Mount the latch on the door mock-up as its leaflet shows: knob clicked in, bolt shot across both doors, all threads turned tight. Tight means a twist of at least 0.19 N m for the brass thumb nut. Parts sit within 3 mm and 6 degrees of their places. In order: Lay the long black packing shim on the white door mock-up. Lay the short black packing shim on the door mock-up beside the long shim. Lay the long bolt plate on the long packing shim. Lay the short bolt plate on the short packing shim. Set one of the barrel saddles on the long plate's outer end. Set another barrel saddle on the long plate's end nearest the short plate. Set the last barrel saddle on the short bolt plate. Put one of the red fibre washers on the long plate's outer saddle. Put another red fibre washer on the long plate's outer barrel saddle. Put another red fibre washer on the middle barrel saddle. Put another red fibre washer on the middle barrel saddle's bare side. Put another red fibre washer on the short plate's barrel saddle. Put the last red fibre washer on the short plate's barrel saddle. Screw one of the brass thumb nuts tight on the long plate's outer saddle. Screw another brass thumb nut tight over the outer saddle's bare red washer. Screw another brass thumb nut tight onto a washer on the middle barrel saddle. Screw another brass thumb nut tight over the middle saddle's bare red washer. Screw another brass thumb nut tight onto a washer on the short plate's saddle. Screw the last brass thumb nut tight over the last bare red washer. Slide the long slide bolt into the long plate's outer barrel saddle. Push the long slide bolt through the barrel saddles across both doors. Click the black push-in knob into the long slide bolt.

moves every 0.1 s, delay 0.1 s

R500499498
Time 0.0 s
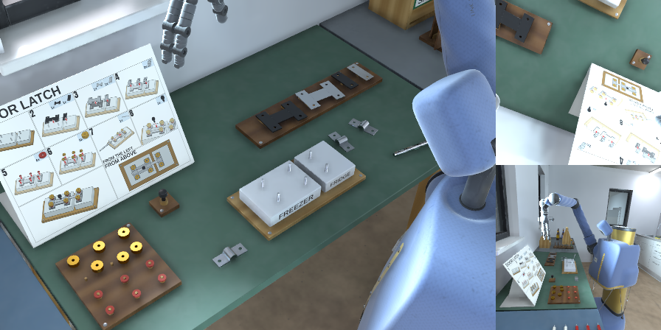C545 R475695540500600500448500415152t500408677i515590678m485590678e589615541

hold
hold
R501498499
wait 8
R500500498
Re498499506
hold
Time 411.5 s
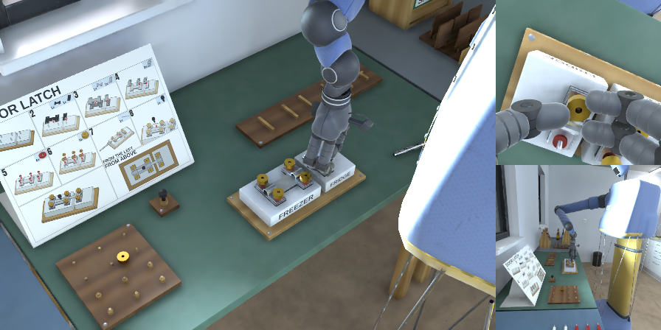C545 R546761513499600500433500425012t500481659i515516660m485514660e593635601

R502500498499548500500e509504500
R502500498500549499500
R502500498500549499500
R502500498500548500500e508504501
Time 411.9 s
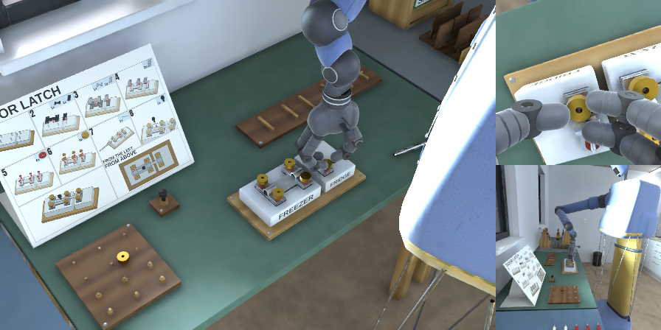C545 R547761513500600500401500487012t500481659i515516660m485514660e594637601

R502500498500548500500
R501499498500536500500t500503498i500497498m500498499
R501499498500518500500t500499500i500499500m500500501
Rt500498500i500502500m500502500
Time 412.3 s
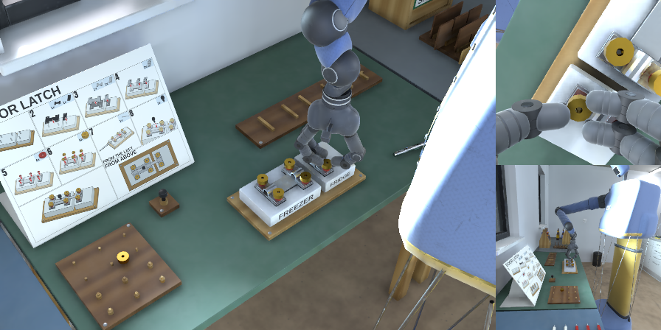C545 R547761513500600500410500544012t500481659i515516660m485515660e595638601

Rt500497500i500503500m500503500
Rt500495500i500505500m500505500
Rt500497500m500505500
hold
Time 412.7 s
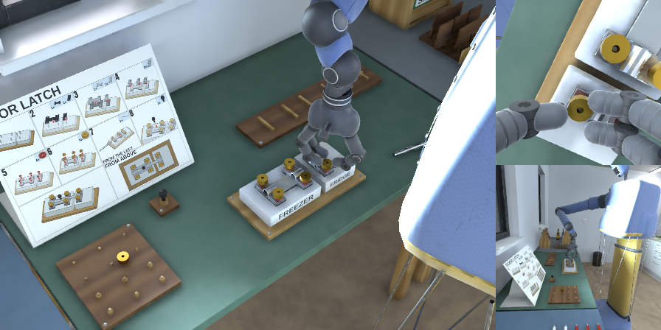C545 R547761513500600500411500545019t500477659i515519661m485518660e595638601

hold
Rt500501500
R500499498
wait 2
R500499499500497500500
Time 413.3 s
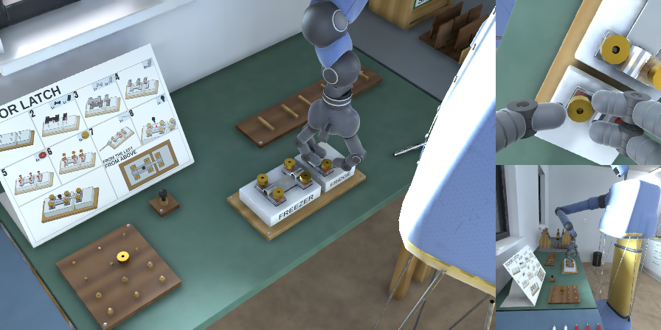C545 R547761512500600500411500545021t500477659i515521661m485521660e595638601

R500499499500480500500e502495501
R500499499500462500500
R500498498500454500500
R500499498500452500500e501496501
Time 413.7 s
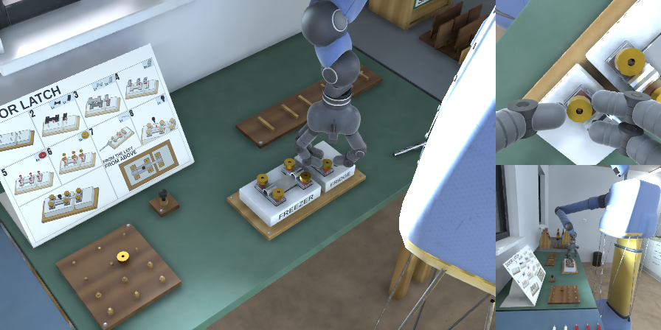C545 R547761512500600500400500502021t500477659i515521661m485521660e595637601

R500498499501451500500
R500498499501451500500
R500499498500452500500e502495502
R500499498500452500500
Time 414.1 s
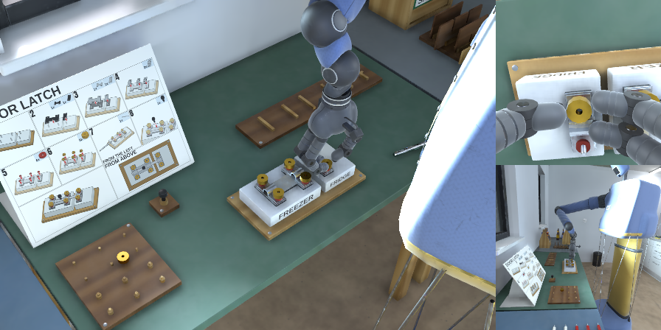C545 R547761512500600500423500436021t500477659i515521661m485521660e593635601

R500499499500451500500e501494502
R501499499500451500500
R500498499500452501500
R500498499500452501500e501494500
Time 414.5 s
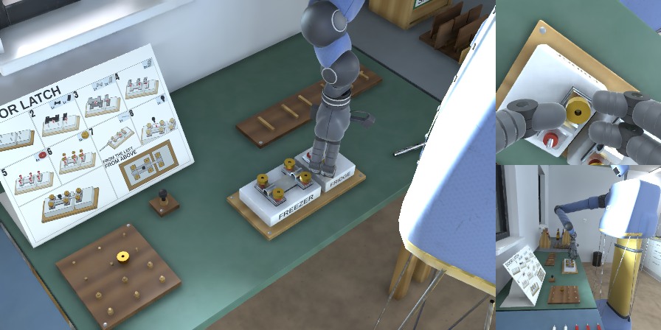C545 R547761512500600500484500401021t500477659i515521661m485521660e592634601

R500499499501452500500
R500499499501451500500
R500499498500452500500e501495501
R501499499500452500500
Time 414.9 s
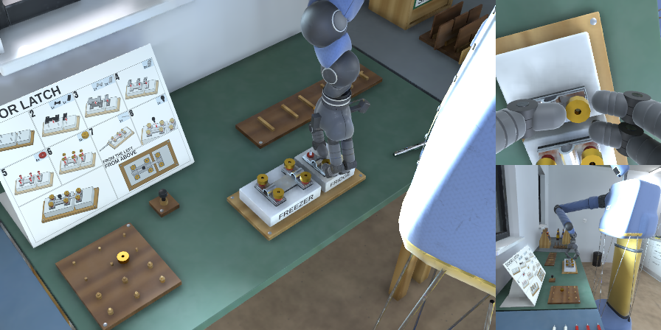C545 R547761512500600500552500414021t500477659i515521661m485521660e590632601

R500499499500451500500
R501499498500452500500e500495501
R500498498501452501500
R500498498501452501500
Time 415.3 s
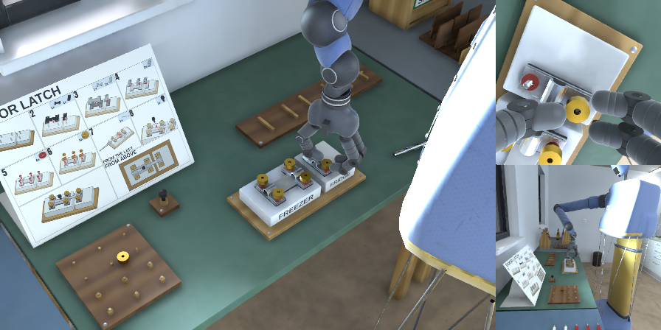C545 R547761512500600500595500469021t500477659i515521661m485521660e588630601

R501499499500451500500e502495501
R501499499500451500500
R500499499500452500500
R500499498500452500500e499494501
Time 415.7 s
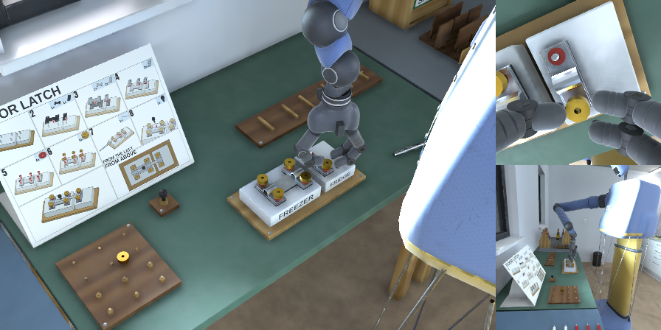C545 R547761512500600500592500539021t500477659i515521661m485521660e587628601

R500499498500452500500
R500498499501452500500
R500498499501452500500e500494502
R501499499500452500500t500502500i500499500m500499500
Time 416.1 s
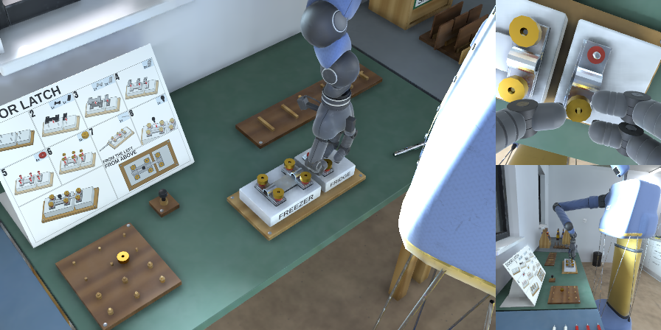C545 R547761513500600500545500589021t500477659i515521661m485521660e584626601

R501499498500451500500e501494502
R501499498500451500500
R500498498500451500500e500495501
R500498499500453500500t500502500i500497500m500497500
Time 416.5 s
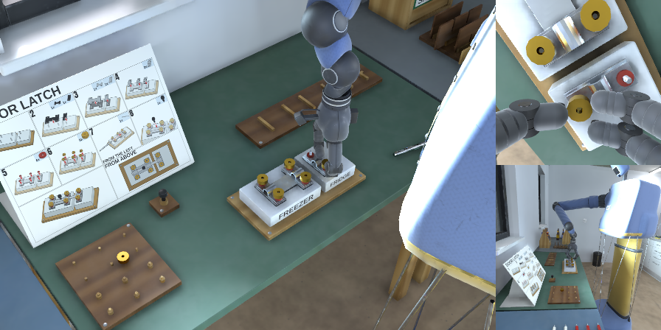C545 R547761512500600500476500597018t500479659i515520661m485520660e583624601

R500499499500468500500t500504500i500494500m500495500e501495501
R500499499500486500500t500504500m500495500
Rt500499500i500494500m500495500
Rt500499499i500499499m500495500
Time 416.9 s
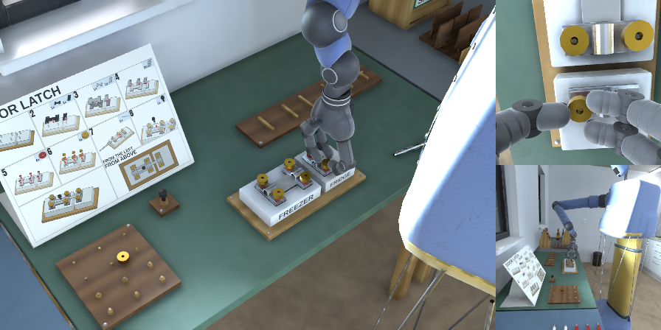C545 R547761512500600500448500585012t500481660i515516661m485515661e582623600

Rt500502498i500497498m500498499
R501499498500502500500t500510494i500493495m500494496
R501499498500517500500t500515492i500489494m500491494
R501499498500536500500m500490494
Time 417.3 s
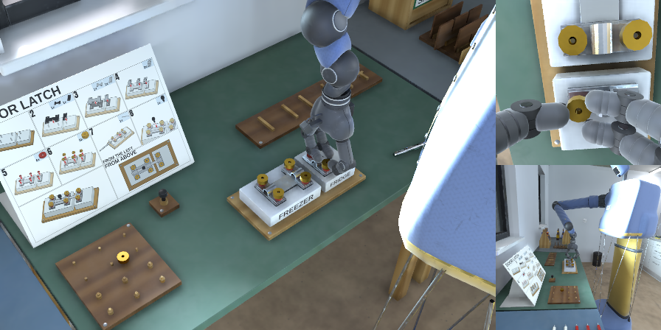C545 R547761513500600500457500590012t500481659i515515660m485514660e582623601

R501499498500547500500t500516491i500487493m500488493e509503503
R501499499500549500500t500517490i500485492m500487492
R501499499500549500500t500519488i500484491m500485491
R501499499500550500500t500520488i500483491e509505501
